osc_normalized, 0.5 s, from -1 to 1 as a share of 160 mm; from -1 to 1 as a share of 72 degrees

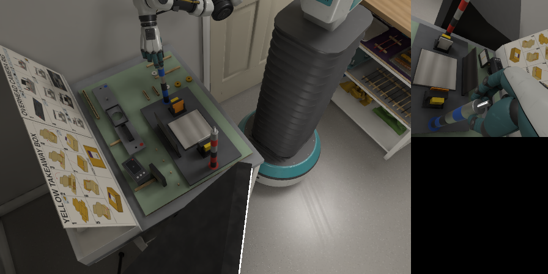R 577 -356 1074, 0 0 -100, 63 77 0, 20, tips 15 29 124, 24 64 126, 6 64 125, -10 41 65, -21 39 58. Base. Camera 1094 392 1948, -38 -37 -85, -69 73 -1

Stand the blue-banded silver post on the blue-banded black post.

[-0.003, 0.000, 0.000, -0.002, 0.007, -0.806, 0.93, 0.007, 0.048, -0.009, -0.008, -0.024, -0.008, 0.000, -0.017, -0.004, 0.001, -0.001, -0.024, 0.004, 0.007, -0.014, 0.000, 0.000, 0.000]
